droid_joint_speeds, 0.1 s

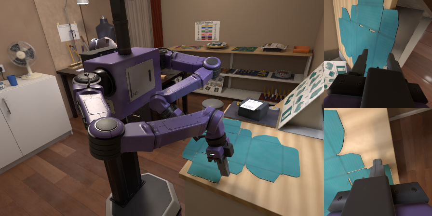R joints 79 37 89 97 -88 -90 95, 560 -124 42, 28 0 -96, -8 -100 -2, 0. L joints 85 15 65 134 -103 -129 83, 349 17 54, 72 2 -70, -70 -3 -72, 50. Torso joints 720. Base. Camera 678 -673 573, -50 75 -44, 85 53 -7

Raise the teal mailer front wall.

[0.02, -0.04, 0.12, -0.36, 0.66, -0.15, 0.47, 0.84, 0.00, -0.02, -0.05, -0.02, -0.04, 0.03, 0.02, 0.47, -0.002, 0.000, 0.000, 0.00]
